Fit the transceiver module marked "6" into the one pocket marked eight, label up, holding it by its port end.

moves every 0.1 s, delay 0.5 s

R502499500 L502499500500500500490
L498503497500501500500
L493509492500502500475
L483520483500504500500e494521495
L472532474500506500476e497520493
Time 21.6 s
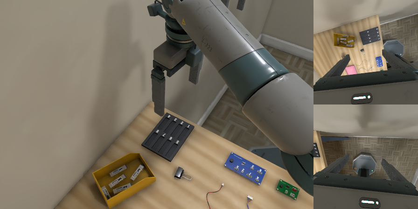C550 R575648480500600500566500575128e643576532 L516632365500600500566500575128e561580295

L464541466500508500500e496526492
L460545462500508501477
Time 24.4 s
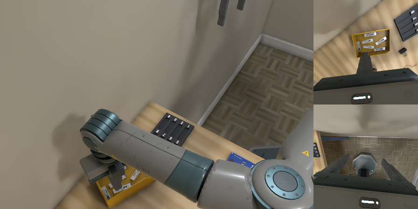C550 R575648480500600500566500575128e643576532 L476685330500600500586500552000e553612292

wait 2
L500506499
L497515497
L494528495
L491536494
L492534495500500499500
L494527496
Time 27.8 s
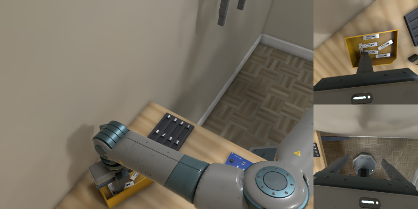C550 R576648480500600500566500575128e643576532 L476700332495600497585506552000e552615293

L498496486
L499498490
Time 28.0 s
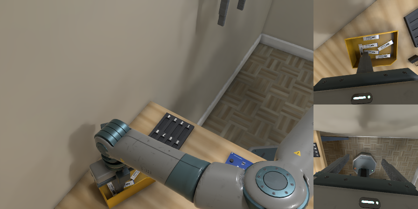C550 R576648480500600500566500575128e643576532 L475700333494600496585507552000e552615293

L501498495
hold
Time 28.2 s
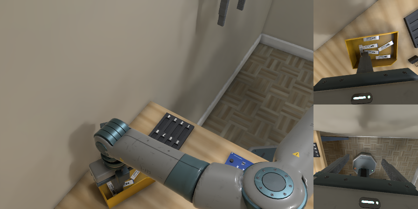C550 R575648480500600500566500575128e643576532 L475700333494600496585507552000e551616293

hold
hold
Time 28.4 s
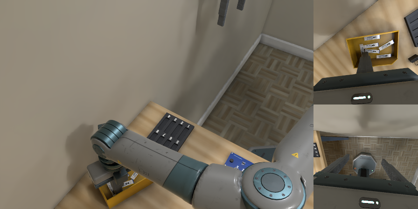C550 R575648480500600500566500575128e643576532 L474700332497600498585504552007e551617294

hold
L502501499500499500500
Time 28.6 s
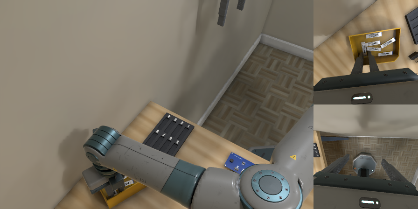C550 R575648480500600500566500575128e643576532 L474700330499600500586501552019e551619294

L502502499
L502503499
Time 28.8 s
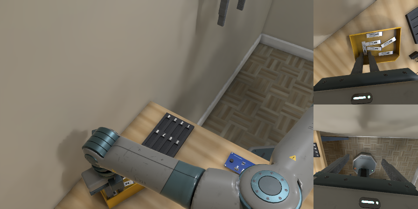C550 R575648480500600500566500575128e643576532 L473700329500600500585500552019e551619294

L502503499
hold
hold
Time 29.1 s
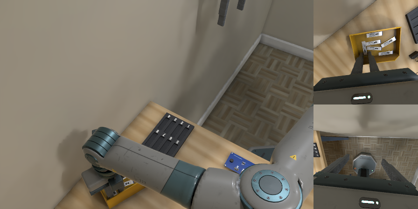C550 R575648480500600500566500575128e643576532 L473699329500600500585501552019e551619294

L502499500
L502499500500500500481
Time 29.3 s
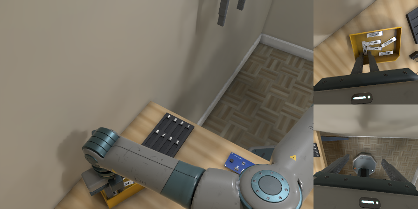C550 R575648480500600500566500575128e643576532 L473700329500600500585501552019e551619294

hold
hold
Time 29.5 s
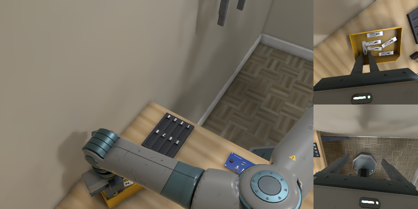C550 R575648480500600500566500575128e643576532 L473701329500600500585500553019e551619294

hold
hold
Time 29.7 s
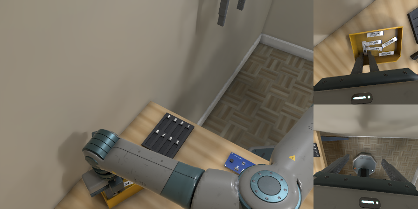C550 R575648480500600500566500575128e643576532 L473701329500600500585500553019e551619294

hold
L502491501500499500500
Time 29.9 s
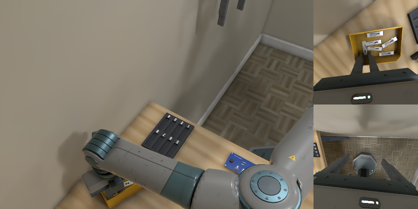C550 R575648480500600500566500575128e643576532 L473701329500600500585500553013e551620294

L502482503500496500500
L505473507500490500500
L509469510500483500500
L511469514500478500500
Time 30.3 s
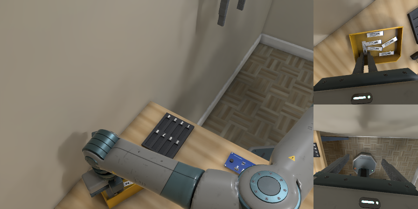C550 R575648480500600500566500575128e643576532 L473701329500600500585500553013e551620294

L512471516501476500500
L513477518501475500500
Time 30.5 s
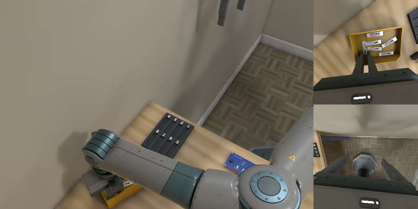C550 R575648480500600500566500575128e643576532 L473700329500600500585500553013e551620294

L514483519500475500500
L515489522500474500500
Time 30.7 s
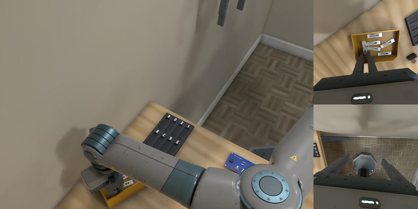C550 R575648480500600500566500575128e643576532 L474696330500600500582500558013e551619294

L514492524500474500500
L515495525501474500500
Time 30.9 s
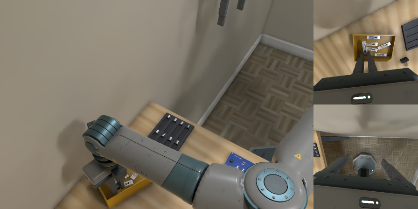C550 R575648480500600500566500575128e643576532 L475691332500600499574500568013e551616293

L515497525501475500500
L515499525501475500500
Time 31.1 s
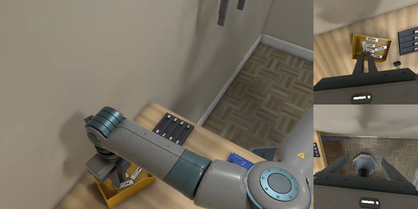C550 R575648480500600500566500575128e643576532 L477688335500600500564500577013e552615293

L515499526500475500500
L515500526500475500500
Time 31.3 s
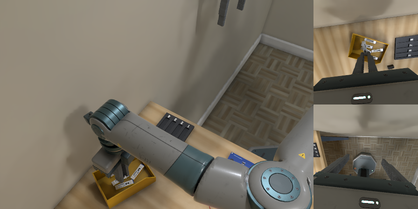C550 R575648480500600500566500575128e643576532 L479686339500600499552501586013e552614293

L515500526500474500500
L515500526501474500500
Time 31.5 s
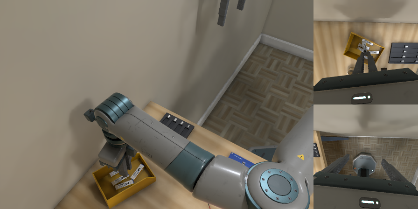C550 R575648480500600500566500575128e643576532 L481686343500600500539500592013e551616293

L515500526501474500500
L515500526501475500500
